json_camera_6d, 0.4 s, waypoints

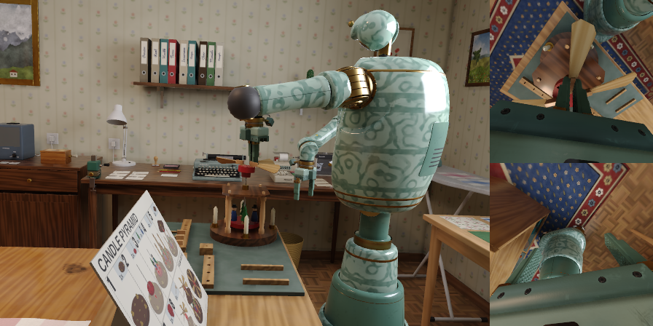R 257 140 1769, -6 99 15, 62 -8 78, 110. L 30 -6 1401, -1 98 18, 55 15 -82, 7. Base. Camera 483, 5 -99 -15
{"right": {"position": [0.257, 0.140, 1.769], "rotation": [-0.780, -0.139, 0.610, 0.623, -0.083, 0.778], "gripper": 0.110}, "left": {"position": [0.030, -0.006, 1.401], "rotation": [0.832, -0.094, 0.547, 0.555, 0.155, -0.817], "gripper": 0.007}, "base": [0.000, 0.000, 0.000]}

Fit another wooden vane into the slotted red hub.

{"right": {"position": [0.256, 0.140, 1.769], "rotation": [-0.780, -0.138, 0.610, 0.623, -0.084, 0.778], "gripper": 0.110}, "left": {"position": [0.026, -0.024, 1.397], "rotation": [0.832, -0.094, 0.547, 0.554, 0.156, -0.817], "gripper": 0.022}, "base": [0.000, 0.000, 0.000]}
